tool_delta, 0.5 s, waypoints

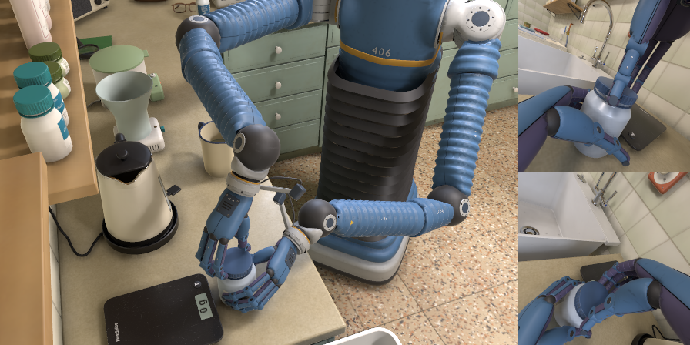R -62 790 618, 1 100 0, -63 1 -78, 65, tips 13 4 144, 24 84 142, 6 83 142, -10 78 138. L -80 868 627, -93 34 -11, -8 10 99, 80, tips 14 1 144, 23 -93 142, 6 -95 142, -10 -98 137. Camera 1724, -1 67 74, 100 2 0

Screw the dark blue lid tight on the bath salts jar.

R504500503498499621486t504513502i498488499m500494500r500498500 L501499499500500500485t504456501i498536495m500522496r500508500
